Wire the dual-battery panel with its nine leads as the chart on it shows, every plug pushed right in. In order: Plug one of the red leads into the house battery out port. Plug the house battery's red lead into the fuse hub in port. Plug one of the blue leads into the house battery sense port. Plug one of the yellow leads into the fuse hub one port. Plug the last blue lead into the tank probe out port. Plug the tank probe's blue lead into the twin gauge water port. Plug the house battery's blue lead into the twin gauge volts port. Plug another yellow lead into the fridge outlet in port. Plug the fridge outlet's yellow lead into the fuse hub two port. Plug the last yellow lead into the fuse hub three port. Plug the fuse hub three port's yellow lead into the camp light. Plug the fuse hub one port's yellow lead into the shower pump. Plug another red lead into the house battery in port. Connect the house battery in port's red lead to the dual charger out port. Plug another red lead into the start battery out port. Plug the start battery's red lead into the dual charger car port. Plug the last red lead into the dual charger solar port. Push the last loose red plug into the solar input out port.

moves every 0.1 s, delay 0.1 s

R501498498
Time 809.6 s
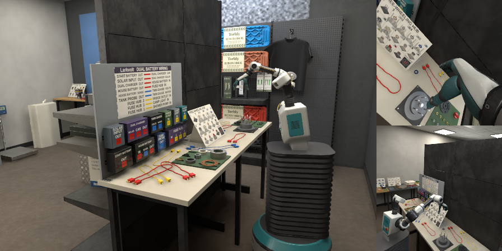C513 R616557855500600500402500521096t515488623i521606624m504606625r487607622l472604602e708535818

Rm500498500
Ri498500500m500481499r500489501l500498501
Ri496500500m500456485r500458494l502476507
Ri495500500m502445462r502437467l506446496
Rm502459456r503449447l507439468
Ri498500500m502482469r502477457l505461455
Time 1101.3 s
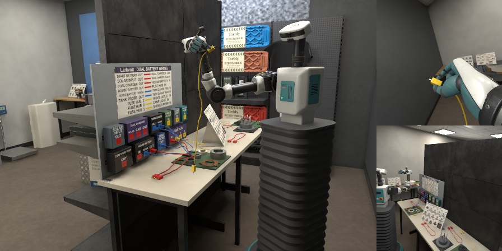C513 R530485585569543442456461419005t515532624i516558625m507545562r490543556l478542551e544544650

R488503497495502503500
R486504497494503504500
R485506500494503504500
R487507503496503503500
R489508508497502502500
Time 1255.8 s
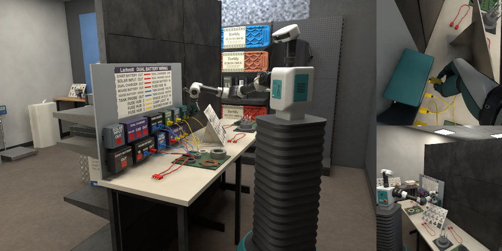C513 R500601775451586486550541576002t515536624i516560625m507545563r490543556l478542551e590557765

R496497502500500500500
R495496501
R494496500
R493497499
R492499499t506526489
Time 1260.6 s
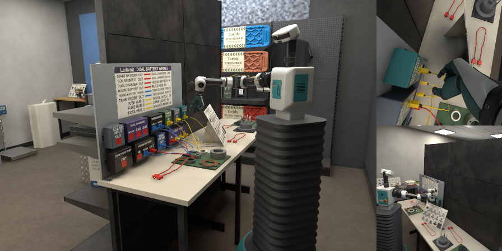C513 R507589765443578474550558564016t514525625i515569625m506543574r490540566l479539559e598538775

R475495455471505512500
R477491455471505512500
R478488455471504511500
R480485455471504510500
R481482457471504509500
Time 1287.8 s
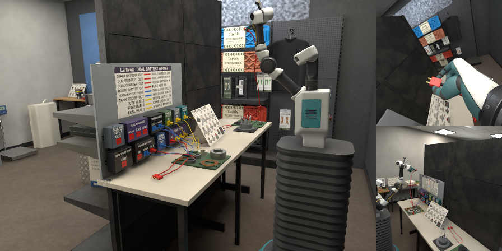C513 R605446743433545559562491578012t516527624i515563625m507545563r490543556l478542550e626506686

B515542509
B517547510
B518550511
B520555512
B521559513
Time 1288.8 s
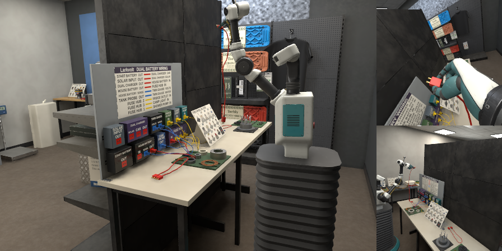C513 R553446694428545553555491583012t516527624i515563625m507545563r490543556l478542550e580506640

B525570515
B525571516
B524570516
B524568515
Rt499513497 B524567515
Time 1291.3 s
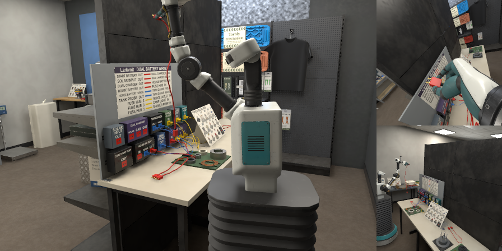C513 R471446594421545541542491590012t515527624i515563625m507545563r490543556l478542550e506506545

hold
hold
R501498498
hold
hold
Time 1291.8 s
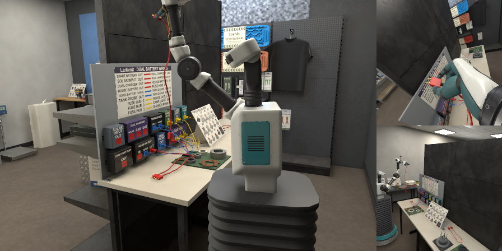C513 R471446594421545541542491590012t515527624i515563625m507545563r490543556l478542550e506506545

hold
hold
hold
hold
hold
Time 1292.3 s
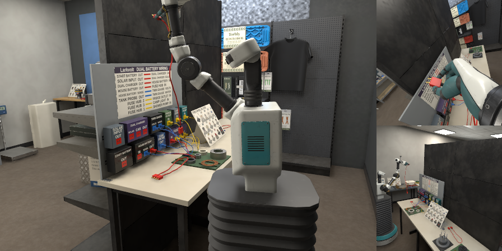C513 R471446594421545541542491590012t515527624i515563625m507545563r490543556l478542550e506506545

Rt503514496i502488496
hold
hold
hold
hold
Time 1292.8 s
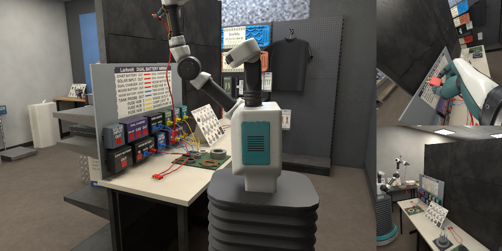C513 R471446594421545541542491590012t516528624i515563625m507545563r490543556l478542550e506506545

hold
Rt500513496i502487496
hold
hold
hold
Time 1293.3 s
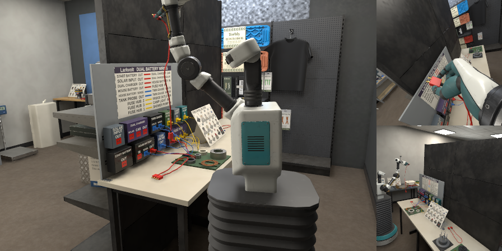C513 R471446594421545541542491590012t516527624i515563625m507545563r490543556l478542550e506506545

hold
hold
hold
hold
hold
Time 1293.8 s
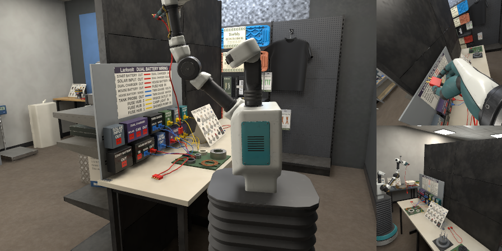C513 R471446594421545541542491590012t516528624i515563625m507545563r490543556l478542550e506506545

hold
hold
hold
hold
hold
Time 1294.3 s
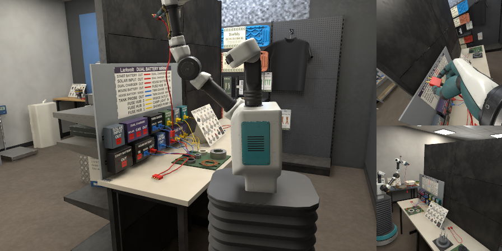C513 R471446594421545541542491590012t516527624i515563625m507545563r490543556l478542550e506506545

hold
hold
hold
R503500497501502500500
R504502495502504499500
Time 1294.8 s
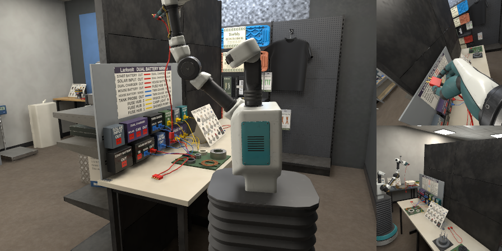C513 R471446594421545541542491590012t516527624i515563625m507545563r490543556l478542550e506506545

R505504494503507498500
R507505493503509498500
R510508491504511498500
R512511489504513498500t500514496i503485495l501500501
R514514488504515498500t500517495i503482494
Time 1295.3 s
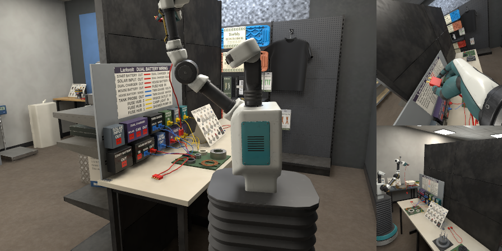C513 R474449592427544552552486584012t516528624i515563625m507545563r490543556l478542550e502510543

R516517487505518497500t501520494i504479493
R519521484505520496500t502523492i504476491r499500500
R521526482504522496500t503526491i504474489
R524530481503524496500t503529489i502472487
R525534481502526496500t504529489i502472487
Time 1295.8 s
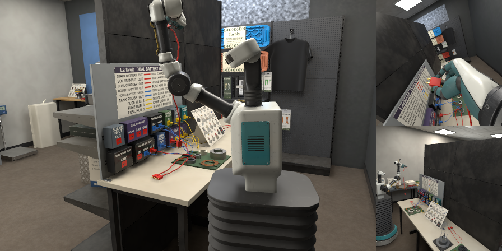C513 R482459587448542574573477564011t514528624i518562626m507545563r490543556l478542551e494523538

R524535483501525497500
R522534486500524497500
R519531490500521498500
R516529493500519498500
R513527497500517498500
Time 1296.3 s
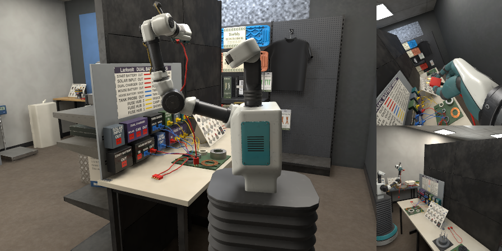C513 R494475581483542589591472531011t514528624i517562625m507545563r490543556l478542551e488541537

R511526501499515498500t505529489
R508524506499513498500
R506523510499511499500
R503522516500509498500t505526490i502475489
R500522521500507498500t504518495i501483494m500500499r500501499l500500499
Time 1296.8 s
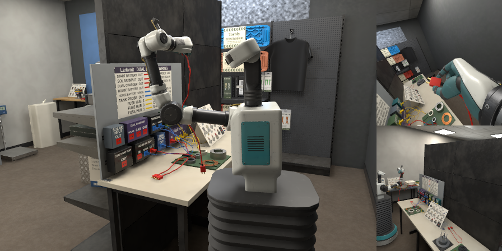C513 R500489583505542590595469509011t515528624i517562625m507545563r490543556l478542551e486554543

R498522528500505497500t504512497i496487496
R497522534499503496500t507512497i491487495
R495523540499501495500i498487496
R494525544499500495500t502515496m500500501l500500501
R493527548499499495500t500518494i503484494
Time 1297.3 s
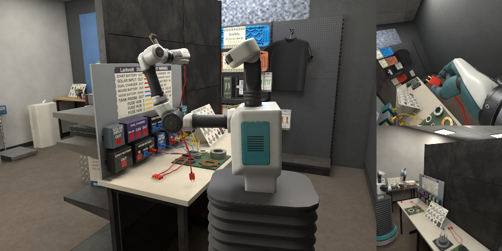C513 R498500599515542590593463502012t520527624i515563625m507545562r490544555l478542550e487566556

R493528551499497495500t499521494i503480493
R492528552499496495500t499523492i504477491
R492529552499495495500t500526490i505474489
R492530552499494495500t500528489i506472488
R492531551499493496500
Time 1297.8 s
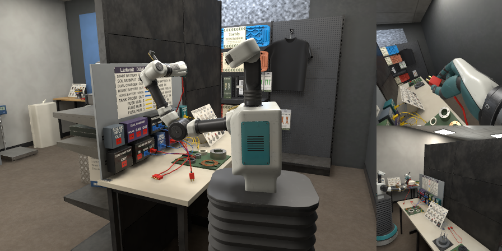C513 R494515624515542589589456506011t520528624i515563625m507545563r490544555l478542551e495579573

R492532549500492496500t499528489i506471487
R492535548500492497500
R493539546500492498500
R493541543499491499500
R489545536498490500500
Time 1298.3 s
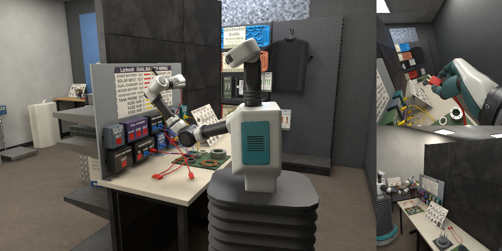C513 R489533649506542591585450517010t519529624i515563625m507545563r490544555l478542551e506591586

R484548528497489500500
R476549516496487501500t498528489
R469548507494484502500
R464546497493483503500
R462545492492483503500
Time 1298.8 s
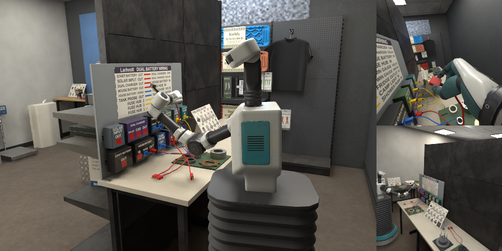C513 R479557662488547587580452537010t517529624i515563625m507545563r490544555l478542551e516603588

R462544489492484503500t500525491i505473489l501500500
R463544487492484503500t499520493i504477491
R465546486491485503500t500523492i505474490
R466547485490486503500t501527490i505472488
R469548485489487503500t502528489i506471487
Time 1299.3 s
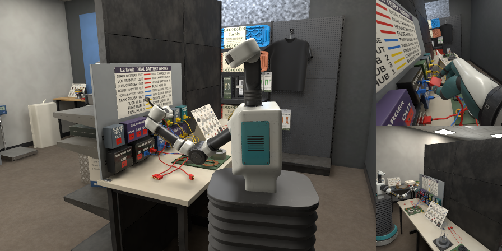C513 R459581657463557574569463563011t515528624i515563625m507545563r490544555l478542551e517612580

R472551485489488502500t502525491i505474489
R476553486488489502500t502527490i505472488
R479554487488490502500t503528489i506471487
R482556486487491503500
R484555486487492503500t502525491i505474489
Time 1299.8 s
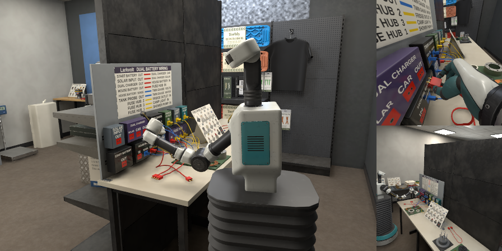C513 R445607649449568553556479580011t515528624i515563625m507545563r490544555l478542551e519618573

R487552487488494503500t503528489i506471487
R490546487489495503500
R494535489491496503500
R496522492494497502500t502525491i505474489
R499511496t502523492i505475490
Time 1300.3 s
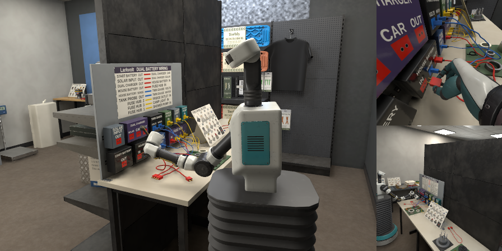C513 R438632643441573534548498588011t515528624i515563625m507545563r490544555l478542551e523623570

R500503498t501515496i503483494m500500499
Rt501512497i502486496
Rt502514497i499483495
hold
hold
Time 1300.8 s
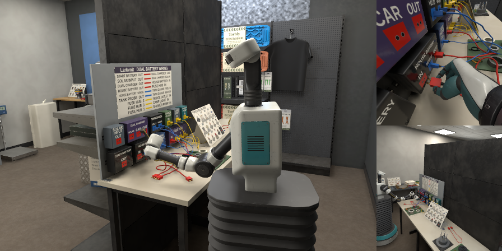C513 R438636642440574531547501588012t514527624i516563626m507545562r490544555l478542551e523623569

hold
R501497499
hold
R501497499
hold
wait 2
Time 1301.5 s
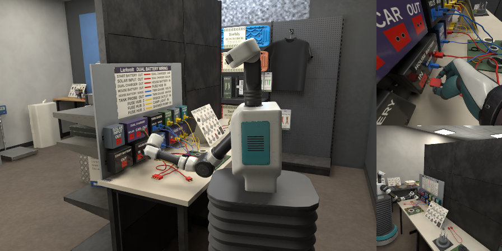C513 R438635642440574531547501588012t514527624i516562626m507545562r490544555l478542551e523623569

hold
hold
hold
hold
R498498500498501499500
R496497501495502497500
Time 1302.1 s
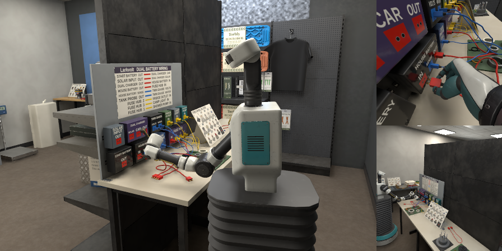C513 R438635642440574531547501588012t514527624i516562626m507545562r490544555l478542551e523623569

R494497502494503495500
R495497502494503495500
R496497501
R498497500499501499500
R499498499
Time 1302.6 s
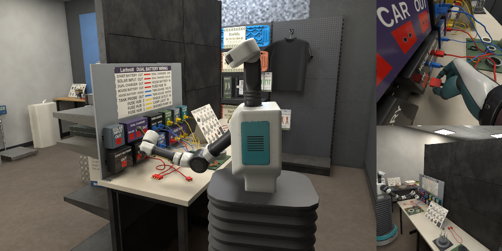C513 R435635643446580527550505586012t514527624i516562626m507545562r490544555l478542551e517618570

R498498499
R498498500
R498498500
R498498500
R498497500
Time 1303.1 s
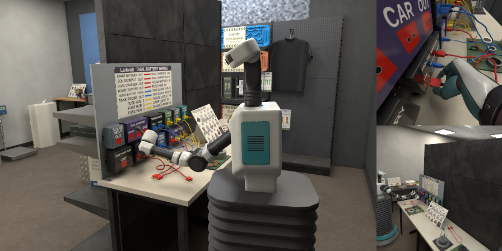C513 R434635643446580527550505586012t514527624i516562626m507545562r490544555l478542551e516617570

hold
Rt503519495i503481493m500500501
Rt504522493i504478491
Rt504525492i504475490
Rt504528490i504473488
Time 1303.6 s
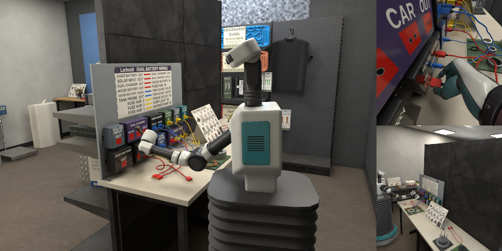C513 R434635644447580527551504586011t513527624i516562626m507545562r490544555l478542551e515616570

R499498499t505530489i503469486
Rt505532488i502468484
hold
Ri506468485
hold
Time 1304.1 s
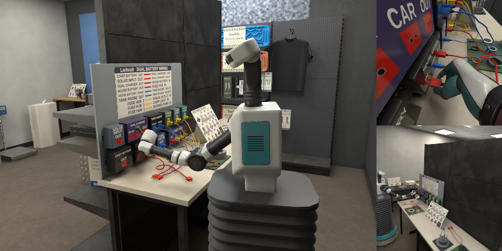C513 R434635644446580527551504586011t513528624i515562626m507545563r490544555l478542551e515616570

R500499499500500501500
R498499498501501502500
R497499498
R496500499
R496499500
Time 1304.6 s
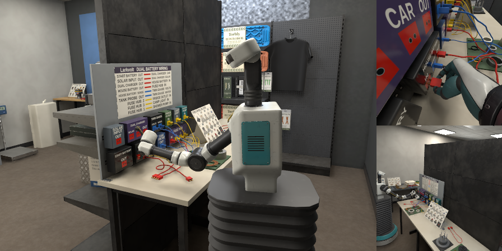C513 R434635644446579528552505586011t513528624i516562626m507545563r490544555l478542551e515616570

R496497501
R496496500
R495495499
R494496497
R494498497
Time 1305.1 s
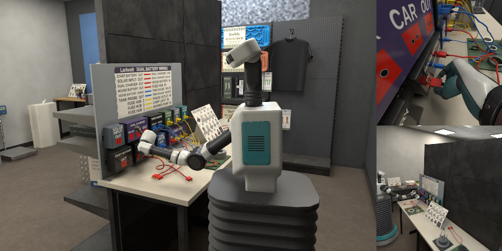C513 R433635644446579529552505585010t512528624i515562626m507545563r490544555l478542551e514615570

R493499498
R493500500
R493500501
R494499502
R493498501
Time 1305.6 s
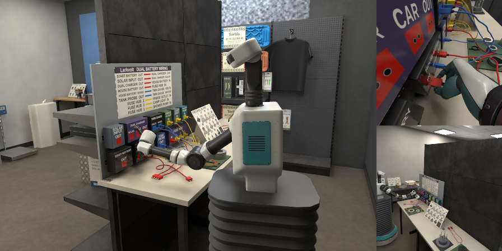C513 R432635644446579529552504585010t511529624i515563626m507545563r490544555l478542551e513614570

hold
R493498499t509530488
hold
hold
R499498499t507527490i506470487
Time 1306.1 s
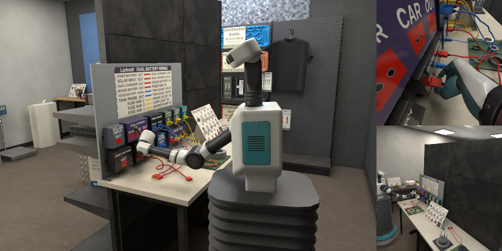C513 R431635645446579529552504585010t512529624i515563626m507545563r490544555l478542551e512613570

R502499499t503513497i502486496
R503499499t499500500i500501500
Rt500498500i500503500
Rt500496500i500504500
Rt501490499i500511499m500500502r500499502l500499501
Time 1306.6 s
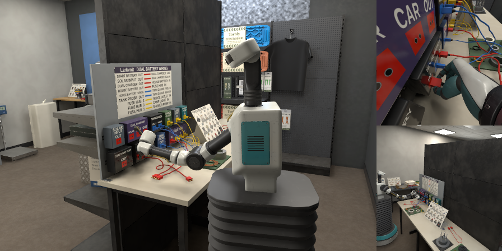C513 R432635644445579528551505586013t512527624i515565626m507545563r490544555l478542551e513615570

Rt502491500m500498507r500497504l501498505
Rt502496500i500506499m499499506r500498504l500498503
Rt502501500i500501500m499500506r500498506l501498505
Rt501502500i500498500m499500505r500499505l501499504
Rm500499505r500499504
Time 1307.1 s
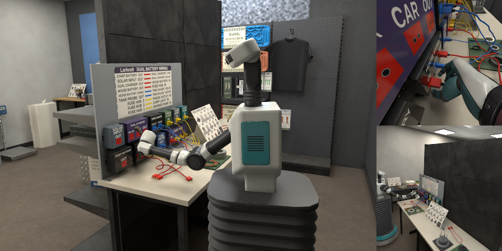C513 R432636645445579528551505586026t514519624i515575625m506544569r490541560l478540555e514615570

R503497497i500499500m500500502r500500502
R508495495m500500502r500500502l500500502
R513492492r500500502
R517486490m500500501
R519481489
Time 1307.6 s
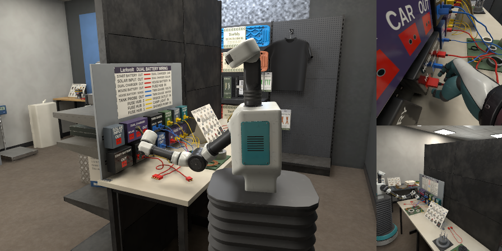C513 R434634643445579528551505586024t515520624i515574625m506543574r490540565l479539559e516617570

R520477489
R519476490498498499500
R520477492496494497500
R518481495494487495500
R516489498491480491500
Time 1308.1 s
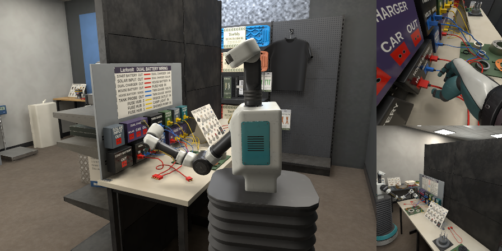C513 R443625639445580525549506587024t515520624i515574625m506543574r490540566l479539560e522621572

R513494500490475489500
R511496500491473489500
R510497498492472490500
R510497496493471490500
R511497495494470491500
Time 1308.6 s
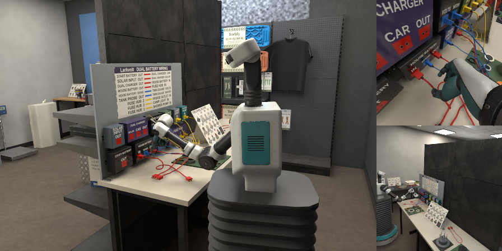C513 R450623638456590493513514598024t515520624i515574625m506543574r490540566l479539560e530619584

R511498494495470492500
R512497493495470493500
R513497491495469494500
R514497490495469495500
R514497489496469496500
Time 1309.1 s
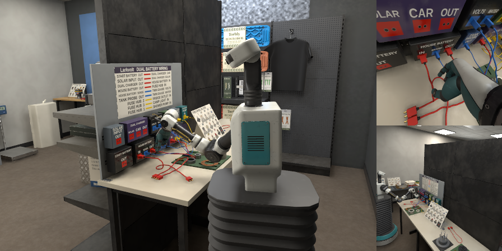C513 R456623634479592468466524591024t515520624i515574625m506543574r490540566l479539560e538613596

R514497488496469497500
R515497486495469498500
R516498485495469499500
R517498485495469501500
R518498484494469502500
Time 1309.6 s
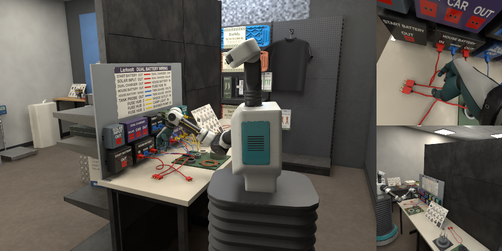C513 R464622628505590457427532560024t515520624i515574625m506543574r490540566l479539560e547607606

R519498483494470503500
R520499482493470504500
R520500481492470505500
R522503481491471506500
R523505480490472507500
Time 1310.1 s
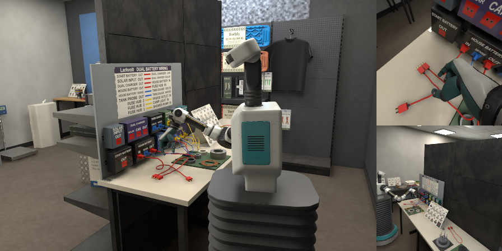C513 R474622620523586455406531511024t515520624i515574625m506543574r490540566l479539560e557600612

R526508479489472509500
R528512478487473510500
R528516479486476510500
R526517481486480510500
R522514484488485509500
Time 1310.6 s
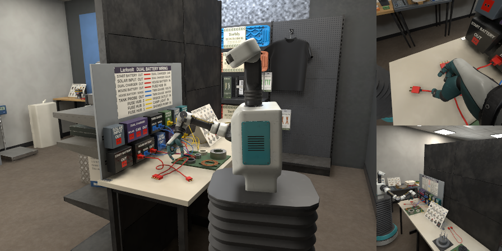C513 R487628610532581452408515463024t515520624i515574625m506543574r490540566l479539560e567595616

R517511487491490507500
R511506492495494504500
hold
R501499498499499500500
hold
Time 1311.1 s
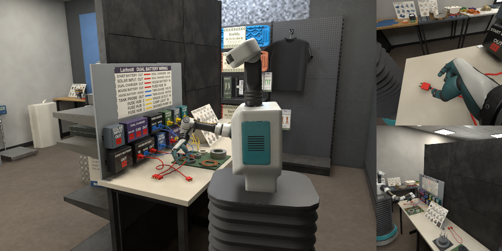C513 R494633606533578447415500447024t515520624i515574625m506543574r490540566l479539560e572594616

hold
hold
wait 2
R500499499
hold
hold
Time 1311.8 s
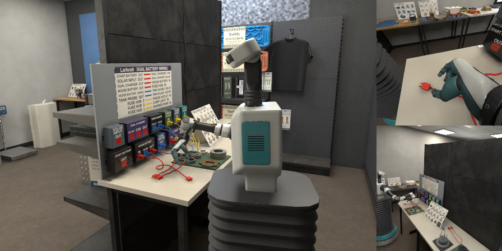C513 R494633605533578446415500447024t515520624i515574625m506543574r490540566l479539560e571594616

hold
R505505492
R509512484
R512517480
R512517480500501500500
R511517481
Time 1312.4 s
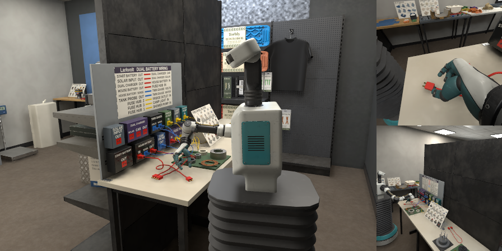C513 R497638600533578447415500447024t515520624i515574625m506543574r490540566l479539560e575593616

R510517482
R506517487
R503517494
R500515498
R500511499
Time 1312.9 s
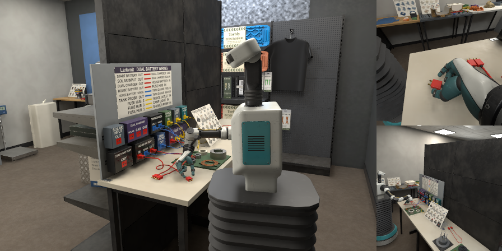C513 R501647595533578446415500448024t515520624i515574625m506543574r490540566l479539560e580594615

R500507499
R501505499
hold
R500500499
hold
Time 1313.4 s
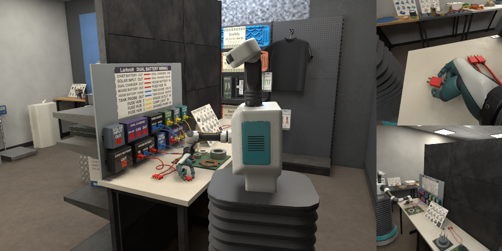C513 R501650595533578446415500448023t515520624i515574625m506543574r490540566l479539560e579598613

hold
Rt500504500i500495500
R500499499501500499500
Ri500495500
Rt499504500i499495500
Ri499494500
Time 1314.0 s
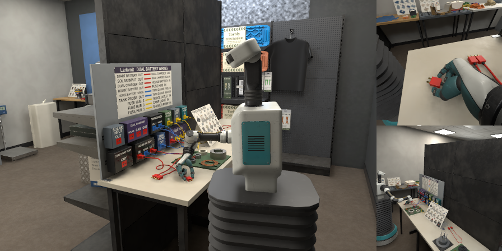C513 R501650595533578447415501448018t516524624i515571626m506543574r490540566l479539560e579599613

Rt500503500
R501500500500500500500t500504500i500493499
Ri501492499
Rt500504500i500495499
Rt501509498i502488497m500500499r500500499l500500499
